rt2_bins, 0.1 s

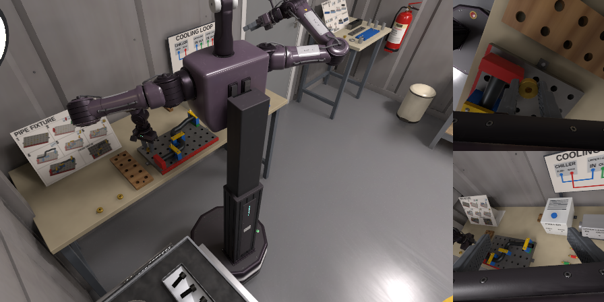R 375 -380 566, 62 61 -50, 51 -79 -33, 110. L 313 286 126, 0 0 -100, 85 53 0, 26. Base. Camera -759 553 1126, 58 -41 -70, -57 -82 0

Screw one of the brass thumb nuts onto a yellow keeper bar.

0 128 128 128 128 128 128 0 129 108 128 128 128 135 214 128 128 128
